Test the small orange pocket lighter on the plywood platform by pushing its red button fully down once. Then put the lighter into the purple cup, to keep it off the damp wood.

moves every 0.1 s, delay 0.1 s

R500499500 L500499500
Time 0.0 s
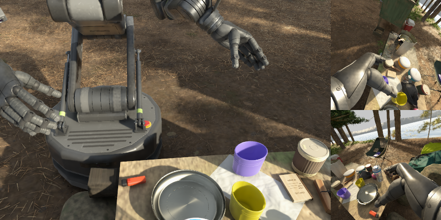C538 R442590362576564512528485405096t515488623i521606624m504606625r487607622l472604602e341576431 L559592414530557423416477450096t515512623i521394624m504394625r487393622l472396602e501581511

Lm500502500
Li498500500m500519499r500511501l500502501
Li496500500m500544485r500542494l502524507
Li495500500m502556462r502564467l506554496
Li496500500m502543456r503553448l507562468
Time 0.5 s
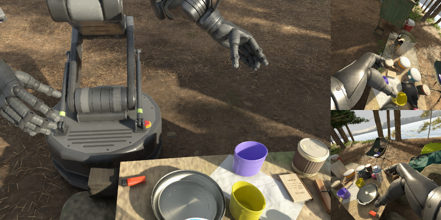C538 R442589362576564512528485405096t515488623i521606624m504606625r487607622l472604602e341576431 L559592414530557423416477450081t515512623i518394624m504437611r488435615l474421609e501581511

Lm502520467r502525452l504540454
Lm501505486
Lm500501493l501500485
Li500503501m500500495r500500497l501500494
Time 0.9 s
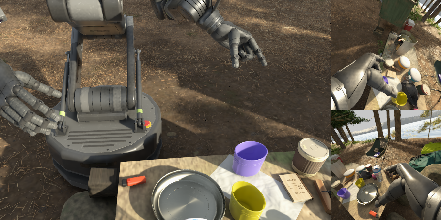C538 R442589362576564512528485405096t515488623i521606624m504606625r487607622l472604602e341576431 L559592414530557423416477450072t515512623i515395624m506457578r490460567l478461564e501581510

L495502499500502499500t500494501i500511501l501500496e505496505
L489505497501506498500t500489501i500516501e513491512
L481510494502511497500t500488501i500514500e514487517
L475514491503515496500t500487500i500512500e509487517
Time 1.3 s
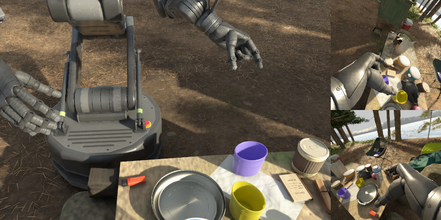C538 R442590362576564512528485405096t515488623i521606624m504606625r487607622l472604602e341576431 L555594413526557422413480456054t515502624i516410625m506457574r490460566l479461560e504579514

L469517490504518496500t500487500i500513500e504488515
L466519489504520495500t500487500i500513500e504490513
L465520488504520495500t500487500i500505500e504492511
L465521488504520495500t500490500i500504500e500495507
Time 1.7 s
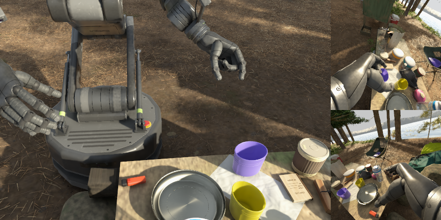C538 R442590362576564512528485405096t515488623i521606624m504606625r487607622l472604602e341576431 L542601409511560421403487477032t515487624i516424625m506457574r490460566l479461560e506575519

L465521488504521495500t501489499i501512498m500500499r500500499l500500499
L466521488504521495500t500501500i500502500m500500501r500500501l501500500
L466522488504521495500t500501500i499500500m500500501r500500501l501500500
L467522488505520495500t499501500i499495501m500500501r500500501
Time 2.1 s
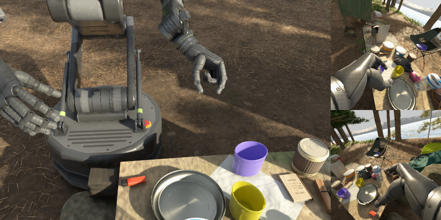C538 R442589362576564512527485405096t515488623i521606624m504606625r487607622l472604602e341576431 L528610404494564424400495504025t515482624i516428625m506457574r490460566l479461560e507574520

L467522487504520495500e516500493
L467523487504521495500e519501490
L467524487504521495500e519502488
L468524488504521494500e518503485
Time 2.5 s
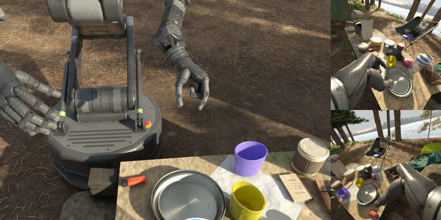C538 R442590362576564512528485405096t515488623i521606624m504606625r487607622l472604602e341576431 L515619400479570431405501530025t515481624i515426625m506457575r490460566l479461560e513574517

L468524488504520494500e518504482
L468526488505520495500
L469527487505520495500
L470527488504521495500
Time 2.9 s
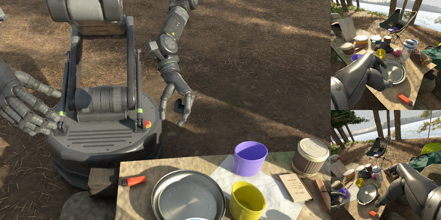C538 R442589362576564512527485405096t515488623i521606624m504606625r487607622l472604602e341576431 L502629395467575443416505554025t515481624i515426625m506457575r490460566l479461560e519576509

L471528488504521495500
L472529489504521495500
L473531488505520495500
L473532489505520495500
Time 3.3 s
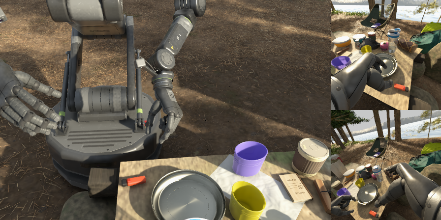C538 R442590362576564512527485405096t515488623i521606624m504606625r487607622l472604602e341576431 L491641391459581457434506575025t515481624i515426625m506457575r490460566l479461560e524579499

L475533489504520495500e514505461
L478535491504520495500e512504460
L482534492504519495500
L487530494504516496500
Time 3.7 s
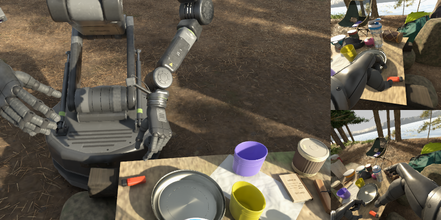C538 R442590362576564512527485405096t515488623i521606624m504606625r487607622l472604602e341576431 L482655388455585473456506590024t515481624i515426625m506457575r490460566l479461560e528581484

L491524496503512497500
L494519498
L496513499
hold
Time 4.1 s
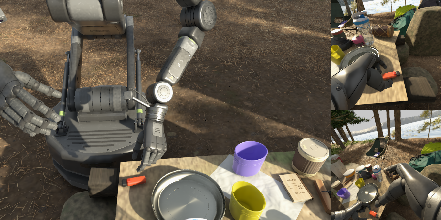C538 R442590362576564512528485405096t515488623i521606624m504606625r487607622l472604602e341576431 L479663387455587480466504594024t515481624i515426625m506457575r490460566l479461560e527583478

hold
hold
hold
hold
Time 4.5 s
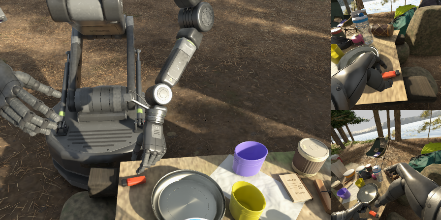C538 R442590362576564512528485405096t515488623i521606624m504606625r487607622l472604602e341576431 L479664387455587480466504594024t515481624i515426625m506457575r490460566l479461560e527583477

hold
hold
L500498500
hold
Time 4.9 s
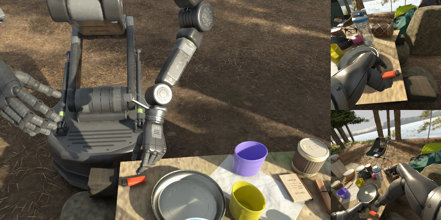C538 R442590362576564512528485405096t515488623i521606624m504606625r487607622l472604602e341575431 L479664387455587480466504594024t515481624i515426625m506457575r490460566l479461560e527583478

hold
hold
L494501501
L488503501499500499500
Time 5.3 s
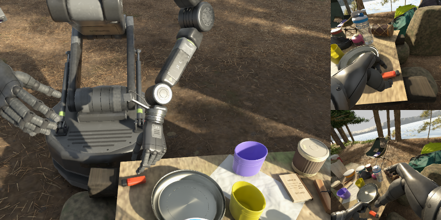C538 R442590362576564512528485405096t515488623i521606624m504606625r487607622l472604602e341575431 L479664387455587480466504594024t515481624i515426625m506457575r490460566l479461560e526583477

L482507501
L482509501
L486512501
L491513501
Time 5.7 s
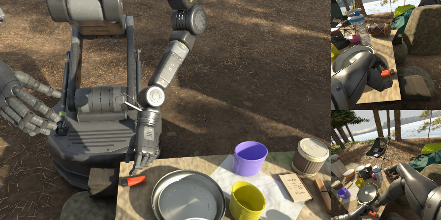C538 R442590362576564512527485405096t515488623i521606624m504606625r487607622l472604602e341575431 L473667387456587479466505594024t515481624i515426625m506457575r490460566l479461560e519586478

L496513500
L498512501
L500512502
L501513505
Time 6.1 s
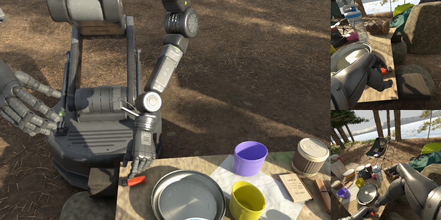C538 R442590362576564512528485405096t515488623i521606624m504606625r487607622l472604602e341575431 L472672387456587479466505594024t515481624i515426625m506457575r490460566l479461560e514588478

L501513507
L501514508
L500513507
Li498501501
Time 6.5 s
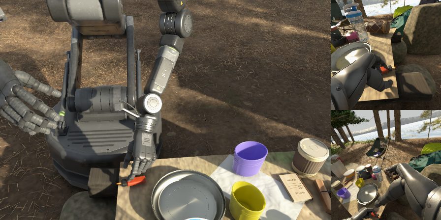C538 R442589363576564512527485405096t515488623i521606624m504606625r487607622l472604602e341575431 L472673387456587477466508594025t515481624i517425625m506457575r490460566l479461560e509589480

L500512506
Li497502501
hold
L500507503i496503500
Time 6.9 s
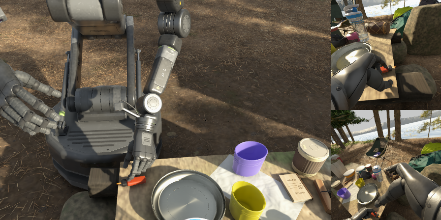C538 R442589363576564512527485405096t515488623i521606624m504606625r487607622l472604602e341575431 L472673387456586476466509594025t515481624i517424626m506457575r490460566l479461560e509589481

L499497499e521496489
L502490496e529493486
L508488496e530491487
L514488494e526490489
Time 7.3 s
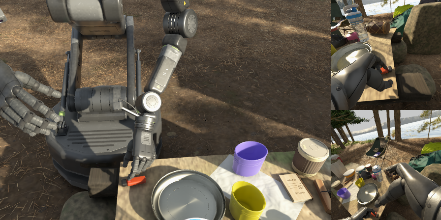C538 R442590362576564512527485405096t515488623i521606624m504606625r487607622l472604602e341576431 L473670386456587479466506594024t515481624i514426626m506457574r490460566l479461560e516587478

L519492494i501500500e522491490
L522498493501501500500e518493489
L522504493e512495489
L519509494e504498490
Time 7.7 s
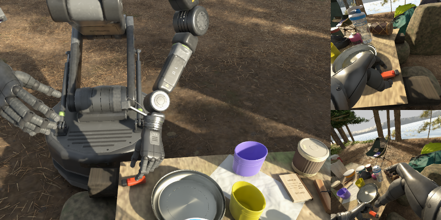C538 R442590362576564512528485405096t515488623i521606624m504606625r487607622l472604602e341576431 L480670384456588480467505594024t515481624i515426626m506457574r490460566l479461560e523585474

L513511495501500501500e497501492
L507512498e493503495
L503510499
L501506500
